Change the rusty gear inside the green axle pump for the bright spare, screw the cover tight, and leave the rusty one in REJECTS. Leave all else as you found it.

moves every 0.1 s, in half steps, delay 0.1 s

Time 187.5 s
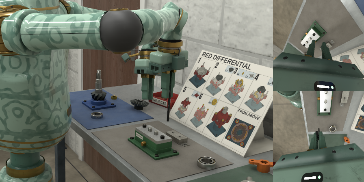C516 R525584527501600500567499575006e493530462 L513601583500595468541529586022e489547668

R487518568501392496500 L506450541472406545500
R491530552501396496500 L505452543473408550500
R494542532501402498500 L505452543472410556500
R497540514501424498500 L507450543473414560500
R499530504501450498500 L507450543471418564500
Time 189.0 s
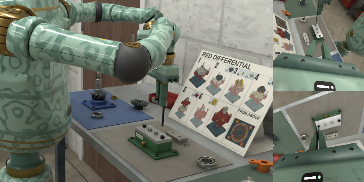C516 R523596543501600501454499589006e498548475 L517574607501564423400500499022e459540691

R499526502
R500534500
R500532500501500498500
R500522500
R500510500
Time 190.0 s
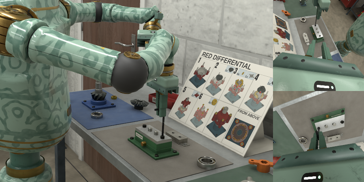C516 R523605543502600501454500589006e497554476 L517574606501564423400500500022e459540691

hold
hold
R499498502499520502500
R499500504499546502500
R498500506499572502500
R497500507500590500500
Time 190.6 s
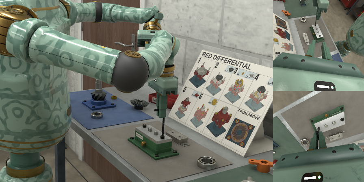C516 R523605543502600501469500595006e497553476 L517574606500564423400500500022e459540691

R499500508500598500500
R501500509499600502500
R502500507499602502500
R504500506499602502500
R505500504499602502500
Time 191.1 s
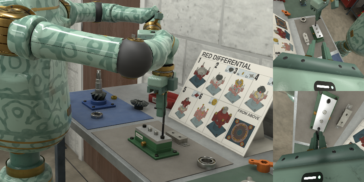C516 R523605546502600499556500583006e499546478 L517575606500564423400500500022e459540691

R506500502499600502500
R506500500500602500500
R506500500499600502500
R507500498499600502500
R508500497497602501500
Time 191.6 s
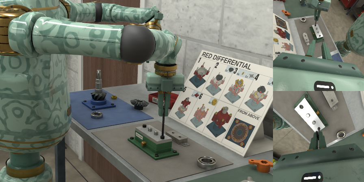C516 R525605546500600499600500501006e500538481 L517575607501564423400500500022e459540691

R506500496497602501500
R505500493497602501500
R503500493497602501500
R503500493499598502500
R501500492499580502500
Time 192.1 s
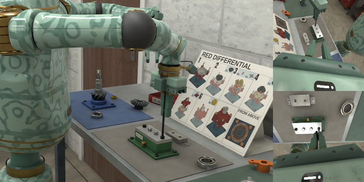C516 R527605545498600499558500419006e500531483 L517575607500564423400500500022e459540691

R500500494499560502500
R500500496497546501500
R500500496498542499500
R498500495500540500500
R498500495500538500500
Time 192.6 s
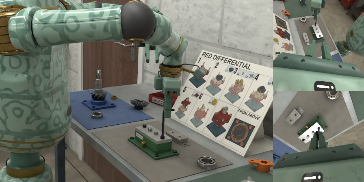C516 R527605544498600500504500400006e500526483 L517575607500564423400500500022e459540691

R500500496497538501500
R498500495497538501500
R497500497500538500500
R497500497500538500500
R498500495499540502500
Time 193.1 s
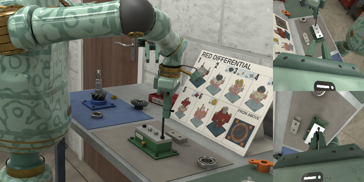C516 R527605543498600501468501405006e499523483 L517575607500564423400500500022e459540691

R497500497499540502500
R497500497498540499500
R497500497500538500500
R498500495500530500500
R500500500500496500500
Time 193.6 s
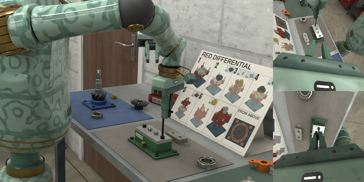C516 R527605543498600501437500422006e499520484 L517575607500564423400500500022e459540691

hold
hold
hold
hold
R498492499
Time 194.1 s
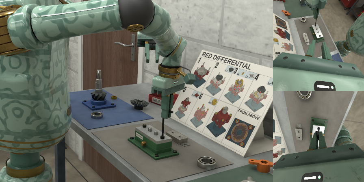C516 R527605543498600501438500422006e499520484 L517574606500564423400500500022e459540691

R498484499
R497476501500494500500
R497472503500482500500
R493478508501448498500
R488488515501412496500
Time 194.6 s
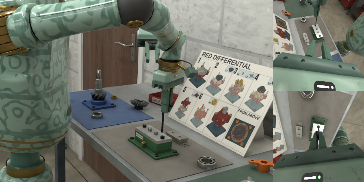C516 R526600543498600501447500415006e498518483 L517574606500564423400500500022e459540691

R484496520503392497500
R484496520503386497500
R484496520501386496500
R484496520501384496500
R484496520501386496500
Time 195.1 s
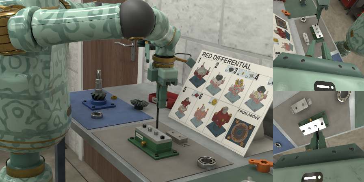C516 R522599549499600502545502411006e499525482 L517574606500564423400500500022e459540691

R482496519501384496500
R481496521501384496500
R483496521501386496500
R484496520501386496500
R484498520501384496500
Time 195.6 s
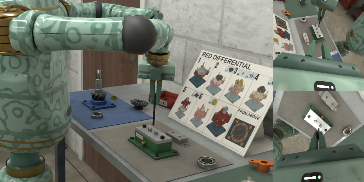C516 R518598554500600502600500499006e501534484 L517574606500564423400500500022e459540691

R484498520500384496500
R484496520500386496500
R484496520501386496500
R484496520501386496500
R482496519500386496500
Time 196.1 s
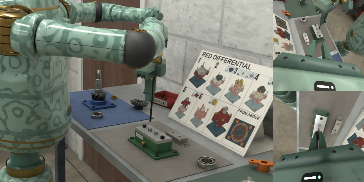C516 R514598560500600502547498588006e501542488 L517575607500564423400500500022e459540691

R482496519500386496500
R484496520500388496500
R485496518499394497500e496536522
R489498513499416497500e496530518
R492498510501444498500
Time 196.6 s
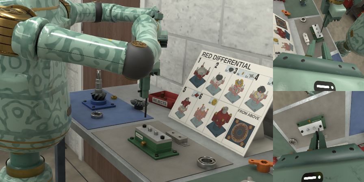C516 R510597565501600501449499586006e501551493 L517575607500564423400500500022e459540691

R496498505501470498500
hold
hold
R500512500
R501524503500500500500
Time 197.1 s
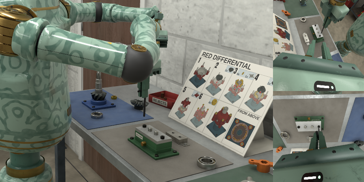C516 R510597566502600501433500574006e500553495 L517575606500564423400500500022e459540691

R503530503500498500500
R503528503500498500500
R501520503
R500512500
R498506499
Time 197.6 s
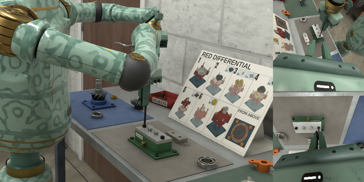C516 R510604566501600501432500574006e499559496 L517575606500564423400500500022e459540691

R498504499
R498504499
R500504500
R500502500
hold
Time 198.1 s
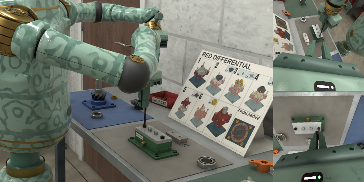C516 R510605566501600501432500574006e498560496 L517575606500564423400500500022e459540691

hold
R497498501500520500500
R497498503500546500500
R496500505500572500500
R498500506499590502500e507478505
R498500506499600502500
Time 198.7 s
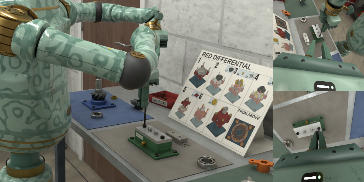C516 R510605567502600501459500591006e499557496 L517574606500564423400500500022e459540691

R500500506499600502500
R500500506500602500500
R502500507500602500500
R504500506499602502500e504474512
R504500506499602502500
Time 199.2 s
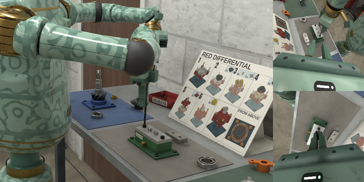C516 R510605569502600500550499587006e501549498 L517574606500564423400500500022e459540691

R505500504498600499500
R506500502500602500500
R506500500499602502500
R507500498499602502500
R508500497497602501500e500476504
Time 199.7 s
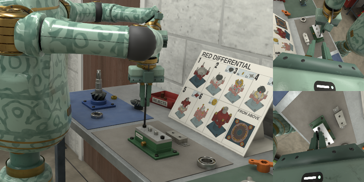C516 R512605570500600499600500509006e502540500 L517575607501564423400500500022e459540691

R506500496498600499500
R507500494498602499500
R505500493497598501500
R503500493497580501500
R502500494498560499500
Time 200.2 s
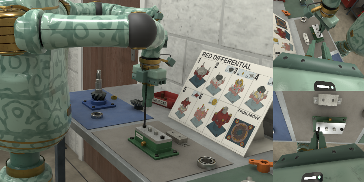C516 R514605569499600499565500424006e502533501 L517574607500564423400500500022e459540691

R500500496498546499500
R500500496500540500500
R500500496500538500500
R500500496499538502500
R500500496497538501500
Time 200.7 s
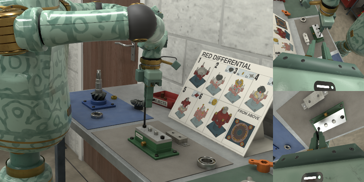C516 R514605568499600500523500403006e502529501 L517575607500564423400500500022e459540691

R500500496497538501500
R500500496498538499500
R500500496500538500500
R500500496500538500500
R500500496498538499500
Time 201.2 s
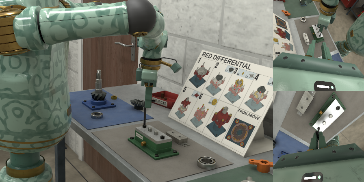C516 R514605567498600501487500401006e501525501 L517574607501564423400500500022e459540691

R498500495498538499500
R498502495498538499500
R498502495498540499500
R498502495499536502500
R499502497499522502500
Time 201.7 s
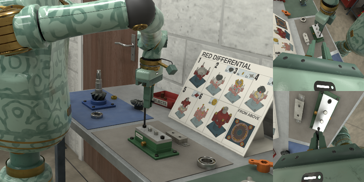C516 R514605567499600501452500412006e501521502 L517574607501564423400500500022e459540691

R499502497500510500500
hold
hold
R499494497500494500500
R499486497500488500500
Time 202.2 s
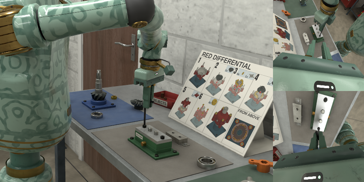C516 R514605567498600501444500417006e500520502 L517575607500564423400500500022e459540691

R499476497500486500500
R498472499498480499500
R497480501501450498500
R497488501503416499500
R498492499503398499500
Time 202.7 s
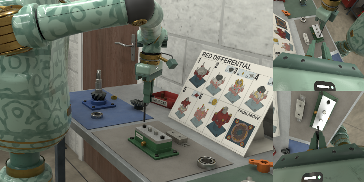C516 R513601566499600501465500407006e500519500 L517574607501564423400500500022e459540691

R498494499503392497500
R496496499503392497500
R496496499501390496500
R498496499501390496500
R496496500503390499500
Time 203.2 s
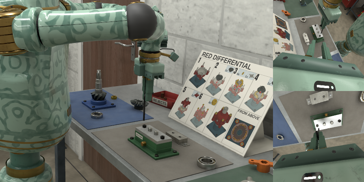C516 R513599566499600501560501420006e502529496 L517575607500564423400500500022e459540691

R496496500501390498500
R496496499501390496500
R496496499503392497500
R496496499501390496500e499542497
R498498499501390496500
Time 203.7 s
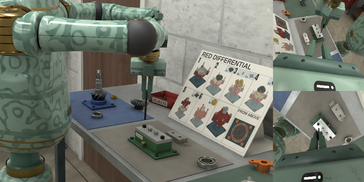C516 R512598566499600502599501511006e502538494 L517575607500564423400500500022e459540691

R498498499501390496500
R498496499501392496500
R496496499501392496500
R496496499501390496500
R496496499501390496500
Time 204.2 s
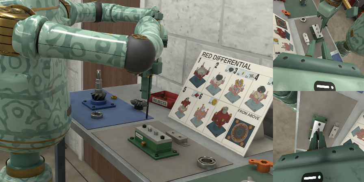C516 R512598566500600502541499591006e501548494 L517575607500564423400500500022e459540691

R496496500501390496500e493538506
R496496499501392496500
R498498499500394496500
R498498499500398496500
R497496501501420496500e491530507
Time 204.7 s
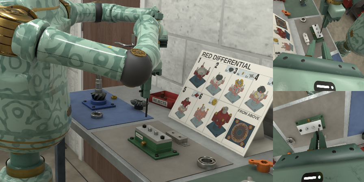C516 R511597566500600502443499582006e500557496 L517575606500564423400500500022e459540691

R498496499501448498500
R498500499500474500500
hold
hold
hold
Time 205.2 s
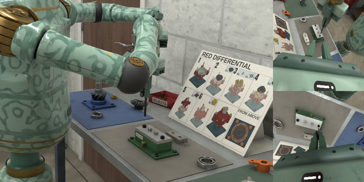C516 R511597566500600502414499550006e498561497 L517575607500564423400500500022e459540691

R501498498500488500500
R501498498501470498500
R503498499501448498500
R503498499501434498500e499506504
R503500499500442500500
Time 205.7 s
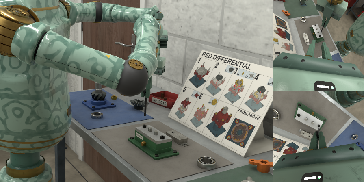C516 R512596565500600502403500523006e498563497 L517575606500564423400500500022e459540691

R503500499500462500500
R500500500500482500500
hold
R498498499500498500500
hold
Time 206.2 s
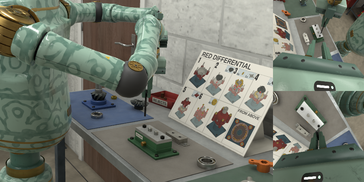C516 R512597565499600502400499499006e497564498 L517574606500564423400500500022e459540691

hold
R500512500
R499526502
R499532502
R500530500
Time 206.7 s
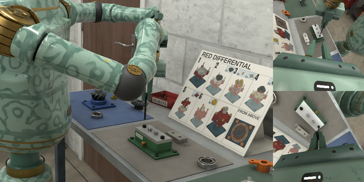C516 R512600565499600502400499498006e496566498 L517575607500564423400500500022e459540691

R500520500501500498500
R498510499
R498506499
R500504500
R500504500
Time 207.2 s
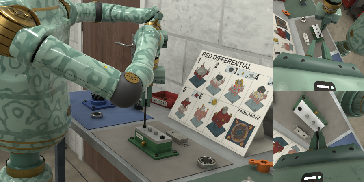C516 R512605565500600502400500498006e494571498 L517574606500564423400500500022e459540691

R500504500
hold
hold
hold
R498500499500518500500
R496500499500536500500
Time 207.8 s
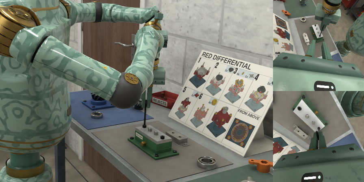C516 R512605565500600502400500498006e494571498 L517575606500564423400500500022e459540691

R496500500500544500500
R497500501500544500500
R498500499500534500500
R500500500500490500500
hold
